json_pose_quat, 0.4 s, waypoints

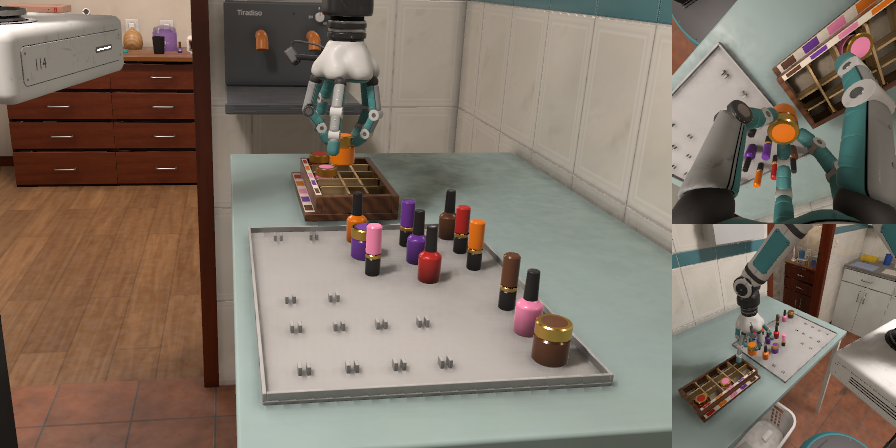R 491 283 151, 0 -1 -100, 97 23 0, 33, tips 0 -25 146, 89 -29 145, 14 19 146, -14 19 146, -89 -29 145. Base. Camera 569 -847 394, -7 94 -33, 100 9 3
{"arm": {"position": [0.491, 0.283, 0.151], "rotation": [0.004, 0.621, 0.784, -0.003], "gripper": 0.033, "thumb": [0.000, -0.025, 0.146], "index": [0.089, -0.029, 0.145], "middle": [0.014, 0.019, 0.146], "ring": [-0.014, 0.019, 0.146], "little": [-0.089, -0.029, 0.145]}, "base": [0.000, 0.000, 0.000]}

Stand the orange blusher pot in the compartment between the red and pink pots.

{"arm": {"position": [0.452, 0.427, 0.144], "rotation": [0.001, 0.621, 0.784, -0.001], "gripper": 0.017, "thumb": [0.000, -0.015, 0.142], "index": [0.090, -0.029, 0.145], "middle": [0.008, 0.010, 0.142], "ring": [-0.010, 0.013, 0.143], "little": [-0.090, -0.029, 0.145]}}
